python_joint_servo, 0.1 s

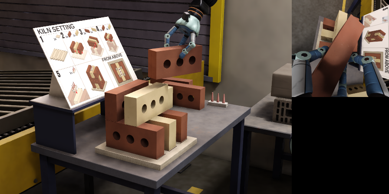R joints -10 3 107 42 50 -3, 441 211 332, 17 58 -80, 97 -24 3, 38, tips 0 -42 147, 7 18 140, -10 17 141. Torso joints 198. Base. Camera -407 1524 633, 57 -77 -29, -80 -60 0
arm.servo_j([-0.168, 0.056, 1.870, 0.737, 0.876, -0.052])
arm.gripper.move(0.038)
arm.move_thumb(0.000, -0.042, 0.147)
arm.move_index(0.007, 0.018, 0.140)
arm.move_middle(-0.010, 0.017, 0.141)
torso.move(0.198)
base.move(0.000, 0.000, 0.000)

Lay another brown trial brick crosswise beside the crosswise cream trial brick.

arm.servo_j([-0.236, 0.073, 1.852, 0.725, 0.937, -0.111])
arm.gripper.move(0.023)
arm.move_thumb(0.000, -0.002, 0.131)
arm.move_index(-0.006, -0.005, 0.126)
arm.move_middle(0.007, -0.004, 0.126)
